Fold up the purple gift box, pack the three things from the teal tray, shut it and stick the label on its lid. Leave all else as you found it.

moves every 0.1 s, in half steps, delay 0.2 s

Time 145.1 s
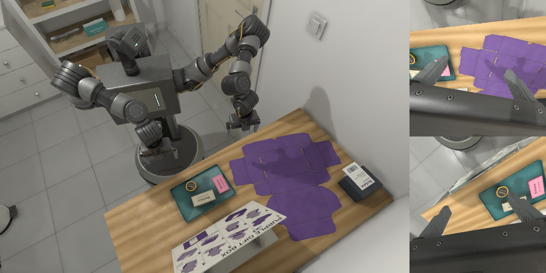C559 R442725359500600500598500518110e382637392 L528727389500600500598500518110e538645451

hold
R500498500 L500496500
R500490500e500490500 L500490500e500490500
R500480500e500480500 L500480500e500480500
R498468500e500468500 L498470500e502468500
R498460500e500460500 L498460500e500460500
R500450500e498454500 L498450500e498452500
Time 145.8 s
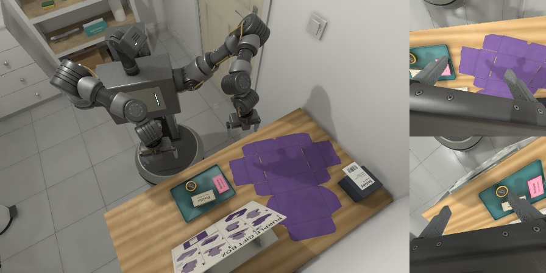C559 R442723359500600500598500518110e382636393 L528725389500600500598500518110e538643451

R500442500e499450504 L500440500e497448503
R500444500e499450504 L500442500e497450503
R498448500e499452502 L500448500e498452500
R500454500e500454500 L500454500e500452500
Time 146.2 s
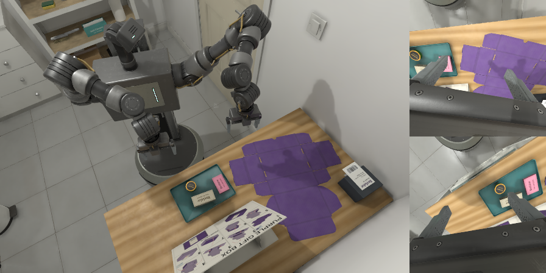C559 R442716359500600500598500518110e382627393 L528717389500600500598500518110e538635451

R500454500e500452500 L500454500e500452500
R500452500e500452500 L500452500e500452500
R498452500e500452500 L500454500e500452500
R499452502e500452500 L498452500e500452500
